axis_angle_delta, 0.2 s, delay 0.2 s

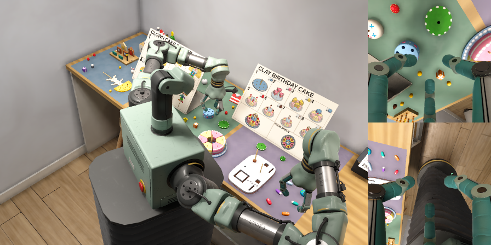R 331 -329 1111, 0 0 -100, -100 -5 0, 53, tips 0 -35 147, 30 17 147, -30 18 146. L 454 362 874, -2 2 -100, 11 -99 -2, 47, tips 0 31 147, 27 -16 146, -27 -15 147. Base. Camera -303 -738 2018, 35 64 -68, 89 -44 4

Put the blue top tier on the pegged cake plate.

right position: 0.0 0.0 0.0; gripper: 5.3; thumb: 0.0 0.0 0.0; index: 0.0 0.0 0.0; middle: 0.0 0.0 0.0
left position: 1.4 5.6 -1.1; rotation: -0.06 -0.05 1.00 17.2; gripper: 4.7; thumb: 0.0 0.0 -0.1; index: 0.0 0.0 0.0; middle: 0.1 -0.1 0.0
base: 0.0 0.0 0.0
